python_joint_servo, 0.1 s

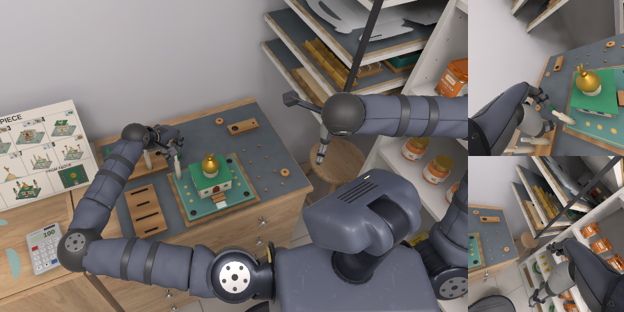R joints 156 11 -94 100 -58 105 -68, 330 0 444, 0 0 -100, 87 -50 0, 96, tips 15 -12 123, 21 106 124, 4 106 125, -13 107 122, -28 104 102. L joints 119 84 -114 102 102 -53 -13, 520 404 176, 7 -3 -100, -88 47 -8, 28, tips 15 -26 124, 24 -69 125, 6 -68 125, -10 -40 65, -21 -39 59. Torso joints 644. Base. Camera -198 250 1077, 61 -4 -79, -3 -100 2
right.servo_j([2.730, 0.197, -1.638, 1.751, -1.021, 1.829, -1.193])
right.gripper.move(0.096)
right.move_thumb(0.015, -0.012, 0.123)
right.move_index(0.021, 0.106, 0.124)
right.move_middle(0.004, 0.106, 0.125)
right.move_ring(-0.013, 0.107, 0.122)
right.move_little(-0.028, 0.104, 0.102)
left.servo_j([2.072, 1.460, -1.997, 1.787, 1.781, -0.921, -0.224])
left.gripper.move(0.028)
left.move_thumb(0.015, -0.026, 0.124)
left.move_index(0.024, -0.069, 0.125)
left.move_middle(0.006, -0.068, 0.125)
left.move_ring(-0.010, -0.040, 0.065)
left.move_little(-0.021, -0.039, 0.059)
torso.move(0.644)
base.move(0.000, 0.000, 0.000)

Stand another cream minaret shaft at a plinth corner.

right.servo_j([2.729, 0.195, -1.639, 1.749, -1.022, 1.829, -1.194])
left.servo_j([2.075, 1.420, -1.951, 1.630, 1.874, -1.005, -0.350])
left.move_thumb(0.015, -0.025, 0.124)
left.move_middle(0.006, -0.067, 0.125)
left.move_ring(-0.010, -0.040, 0.066)
